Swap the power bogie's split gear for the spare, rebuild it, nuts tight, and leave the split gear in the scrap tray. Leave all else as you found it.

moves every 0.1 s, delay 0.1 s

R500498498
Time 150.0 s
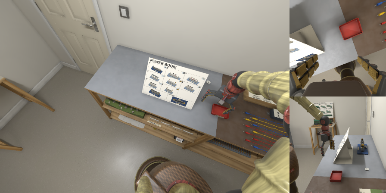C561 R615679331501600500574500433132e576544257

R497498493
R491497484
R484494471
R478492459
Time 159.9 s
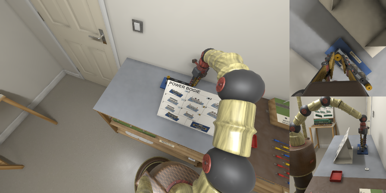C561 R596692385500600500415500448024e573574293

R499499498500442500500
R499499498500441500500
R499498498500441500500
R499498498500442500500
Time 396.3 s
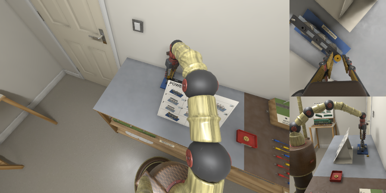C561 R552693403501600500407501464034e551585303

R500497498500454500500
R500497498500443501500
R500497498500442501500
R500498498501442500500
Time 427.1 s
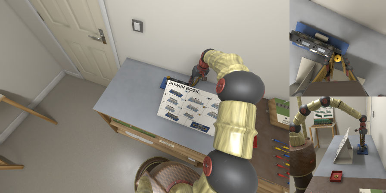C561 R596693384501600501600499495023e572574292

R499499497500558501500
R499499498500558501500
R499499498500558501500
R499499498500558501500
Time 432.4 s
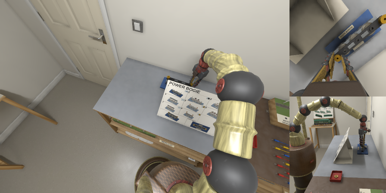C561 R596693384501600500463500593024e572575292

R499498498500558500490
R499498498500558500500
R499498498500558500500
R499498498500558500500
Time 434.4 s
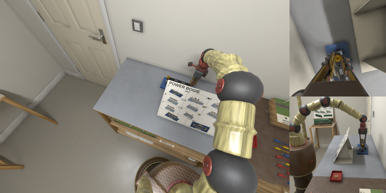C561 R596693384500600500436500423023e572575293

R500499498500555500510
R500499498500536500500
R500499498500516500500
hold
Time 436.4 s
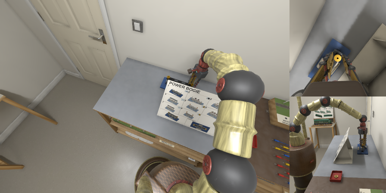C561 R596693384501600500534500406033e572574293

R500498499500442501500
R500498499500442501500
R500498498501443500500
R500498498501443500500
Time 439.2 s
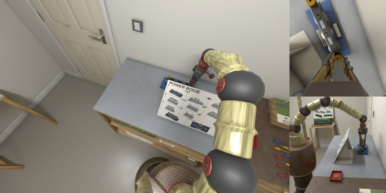C561 R596693384501600500577499563024e572574293

R499499498500558500500
R499499498500558500500
R499499498500558500500
R499499498500558500500
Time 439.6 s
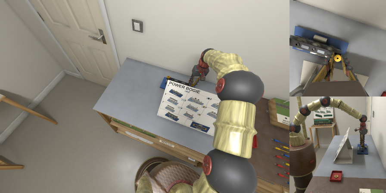C561 R596693384501600500599499485024e572574293

R499499498500558500500
R499499498500558500500
R499499498500558500500
R499499498500558500500
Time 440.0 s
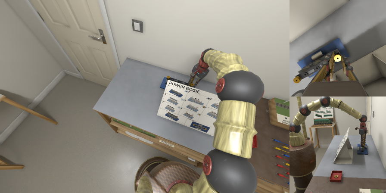C561 R596693384501600500563500422024e572574293

R499499498500558500500
R499499498500558500500
R499499498500558500500
R499499498500558500500
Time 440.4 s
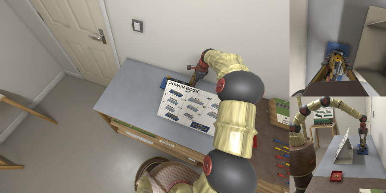C561 R596693384501600500474500404024e572574293

R499499499500558500500
R499499499500558500500
R499499499500555500510
R499499499500537500500
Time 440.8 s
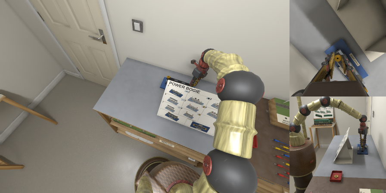C561 R596693384500600500411501455023e572574293

R499499499500516500500
R500498498500504500500
hold
R501497498
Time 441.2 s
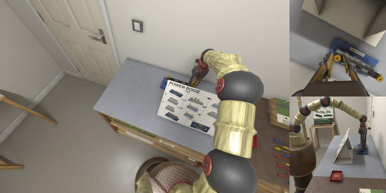C561 R596693384500600500401500488034e572574293

hold
hold
hold
R500498499500477500500
R500498499500453500500
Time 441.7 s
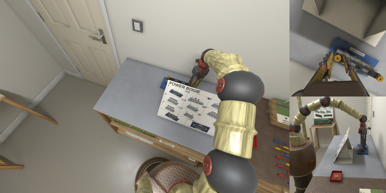C561 R596693384500600500401500488034e572574293

R499498498500442500500
R499497498501442500500
R500497498501442500500
R501498498500442500500
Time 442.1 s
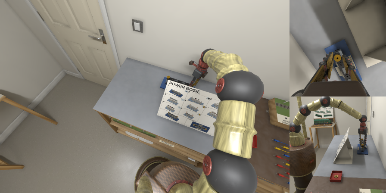C561 R596693384501600500428500431034e572574292

R500498498500442500500
R500498499500442500500
R500498499500442500500
R500498498500442500500
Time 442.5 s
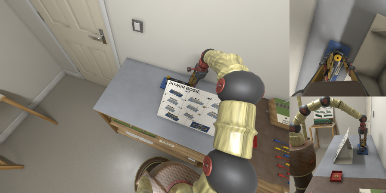C561 R596693384501600500514500401034e572574292

R500498498500442500500
R500498498500442500500
R500498499500443500500
R500498499500443500500
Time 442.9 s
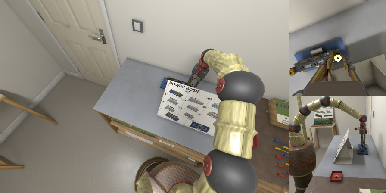C561 R596693384501600500577500436034e572574293

R500498498500442500500
R500498498500442500500
R500497498500442500500
R500497499501442500500
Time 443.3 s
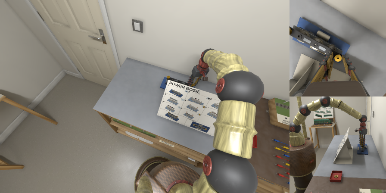C561 R596693384501600500597499525034e572574293

R500498499501442500500
R500498498500442500500
R500498498500442500500
R500498499500442500500
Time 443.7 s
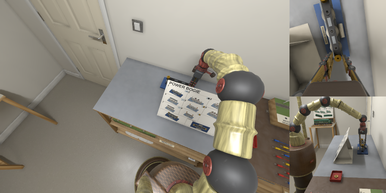C561 R596693384501600500546500589034e572574293

R500498498500442500500
R500498498500442500500
R500497498501442500500
R500498499501446500482
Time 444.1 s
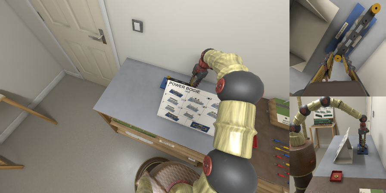C561 R596693384501600500464500593034e572574293

R500498499500464500500
R500498498500488500500
R500498498500519500500
R500498498500544500500
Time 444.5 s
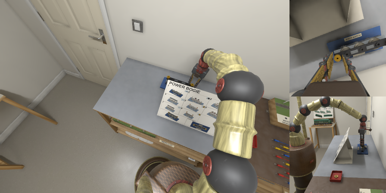C561 R596693384501600500423501563034e572574293

R500498499500556500500
R500498499500558500500
R500498499500558500500
R500498498500558500500
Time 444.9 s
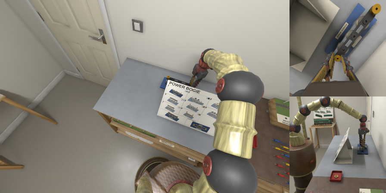C561 R596693384501600500473500596025e572574293

R500498498500558500500
R500498498500558500500
R500498498500558500500
R500498498500558500500
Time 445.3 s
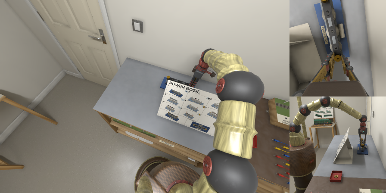C561 R596693384500600500562500578024e572574292

R500498497500558500500
R500498497500558500500
R499498497500558500500
R499498497500558500500
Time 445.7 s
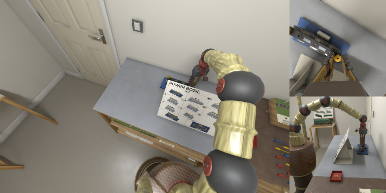C561 R596693384500600500600500505024e572574292

R499498497500558500500
R499498497500558500500
R499498498500558500500
R499498498499558501500
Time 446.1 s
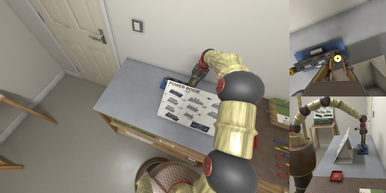C561 R596693384501600501571500429024e572574292

R498498498500558501500
R498498498500558500500
R498498498500558500500
R498498498500558500500
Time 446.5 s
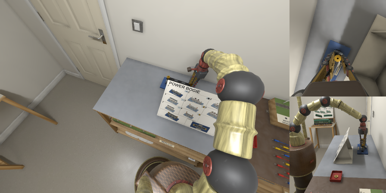C561 R596693384501600500494500400024e572574292

R499498499500558501500
R499498499500558501500
R499498499500558500500
R499498499500554500510
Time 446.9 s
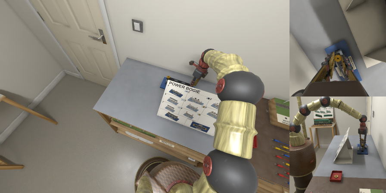C561 R596693384500600500422500438024e572575293

R499498499500536500509
R499498499500516500500
hold
hold
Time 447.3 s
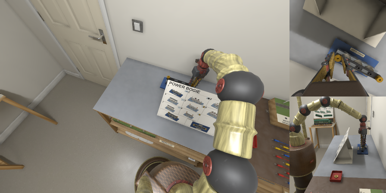C561 R596693384501600500401501486024e572575293

hold
hold
hold
hold
R500498499500477500500
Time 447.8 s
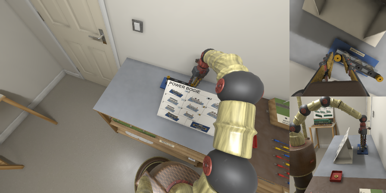C561 R596693384501600500401501487033e572575293

R500497499501454500500
R500497498501443500500
R500497498500442500500
R500498498500442500500
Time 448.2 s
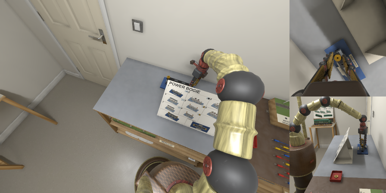C561 R596693384501600501421501439033e572574292

R500498499500442500500
R500498498500442500500
R500497499500442500500
R500498498500442500500
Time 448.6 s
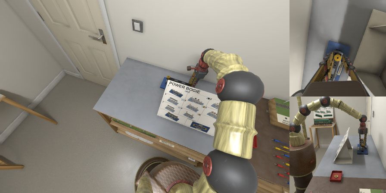C561 R596693384501600500493500400033e572574292

R500498498500442500500
R500498498500442500500
R500498499500442500500
R500498499500442500500
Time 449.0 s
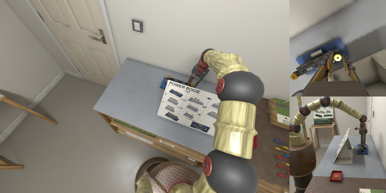C561 R596693384501600500577500436033e572574292

R500498499500442500500
R500498498500442501500
R500498498500442501500
R501498498501443500500
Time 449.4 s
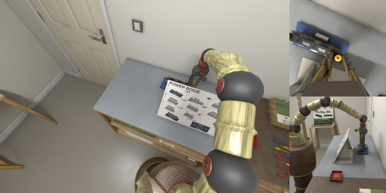C561 R596693384500600500600500504033e572575293

R500498498501443500500
R500498498500442500500
R500497499500442500500
R500497499501442500500
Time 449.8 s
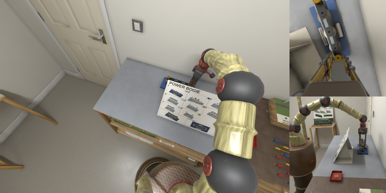C561 R596693384500600500555500583033e573575293

R500498498501442500500
R500498498500442500500
R500498499500442500500
R500498499501442500500
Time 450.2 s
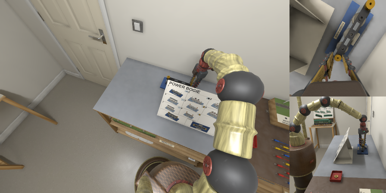C561 R596692384500600500485500599033e572575293

R500498498501446500483
R500498498500464500500
R500497498500488500500
R500498498500520500500
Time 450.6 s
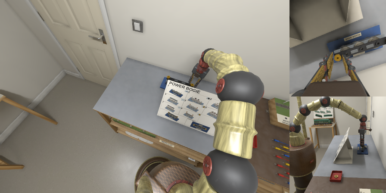C561 R596692384500600500422500563032e572575293

R500498498500546500500
R500498498500558500500
R500498498500560500500
R500498498500561500500
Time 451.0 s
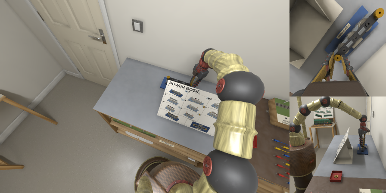C561 R596692384500600500475500597024e572574292

R500498498500561500500
R500498498500560500500
R500498498500560500490
R500498498500561500500
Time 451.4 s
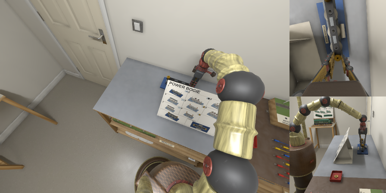C561 R596692384500600501559499581024e572574292

R500498498500561500500
R499498498500560500500
R499498498500560500500
R499498498500561500500
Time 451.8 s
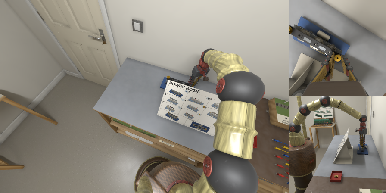C561 R596692384501600501600499506024e572574292

R499498498500561501500
R499498498500560501500
R499498498500560501500
R499498498500561501500
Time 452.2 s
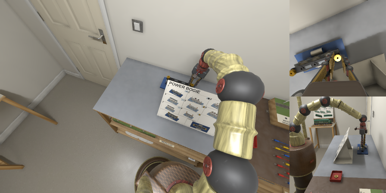C561 R596693384501600500569500427024e572574292

R499498498500561501500
R499498499500560500500
R499499499500560500500
R499499499500561500500
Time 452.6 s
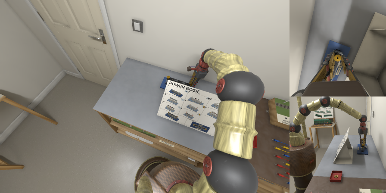C561 R596693384501600500489500401024e572574292

R500499499500562501500
R500499498500562501500
R500499498500559500500
R500499498500543500500
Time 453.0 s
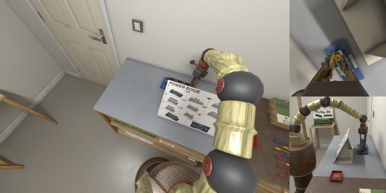C561 R596693384500600500417500445024e573575293

R499498498500525500500
R500498498500514500500
R500498498500510500500
R500498498500507500500
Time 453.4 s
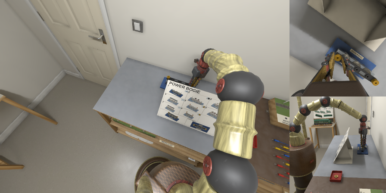C561 R596693384500600500403500476024e572575292

R500498498500507500500
R500498498500507500500
R500498498500506500500
R500498498500504500500
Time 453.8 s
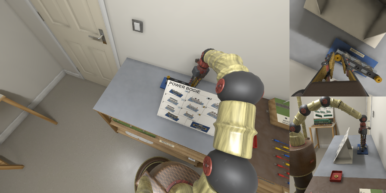C561 R596693384500600500401500485024e572575292

hold
hold
R500498498500501500510
hold
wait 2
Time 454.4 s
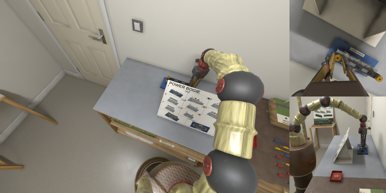C561 R596693384500600500401500487024e572575292

hold
R500498499
hold
Re501501506
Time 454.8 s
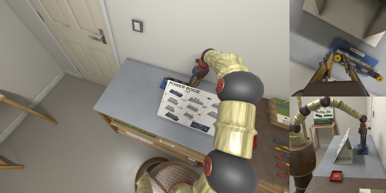C561 R596693384500600500401500487034e572575293

hold
hold
hold
R500488498
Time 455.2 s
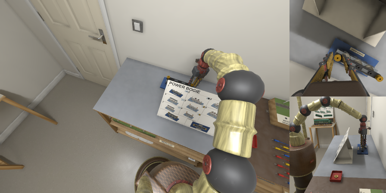C561 R596693384500600500401500487034e572574293

R500476498501499500526
R500460499501493500500
R500451498500486500500
R500445499500483500500
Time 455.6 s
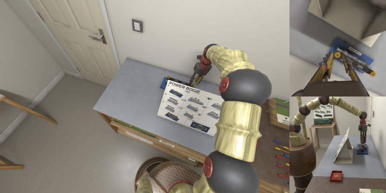C561 R596682384500600501402501481035e572570290

R500446499500482500500
R500446498499481500500
R499446496499481500500
R497446492500482500500
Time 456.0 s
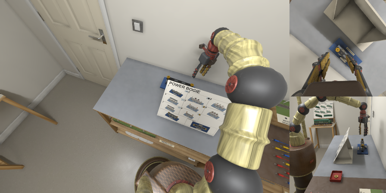C561 R596660384501600500410501456060e570562285

R495449488500482500500
R491460479500483500500
R488474471499485501500
R486487465499486501500
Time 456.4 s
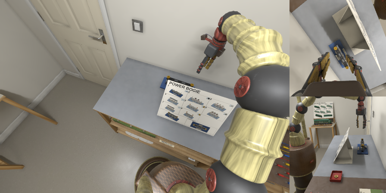C561 R594643379501600501423501437060e568553277

R486495466500487500500
R489505473500489500500
R493514482499490500500
R496530490499487500500
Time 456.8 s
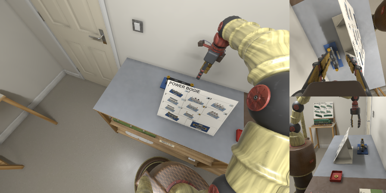C561 R589641367501600501437501422060e565545267

R498543494499484500500
R499547495500484500500
R499543496500485500500
R499535496500491500500
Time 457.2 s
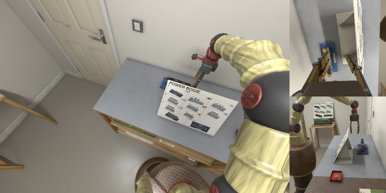C561 R588659364501600500456500410060e565548269

R500529497
R500521498501500500500
R500514499
R500505499
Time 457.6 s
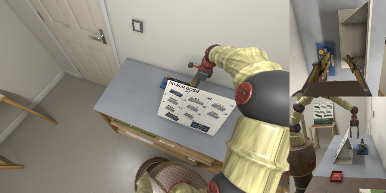C561 R588671364500600500461500408060e566552273

hold
R500498498
hold
hold
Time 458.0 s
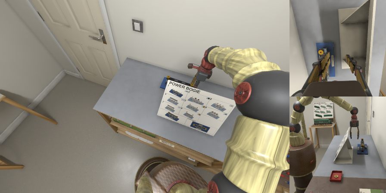C561 R588673364501600500461500408060e566552273

hold
hold
hold
hold
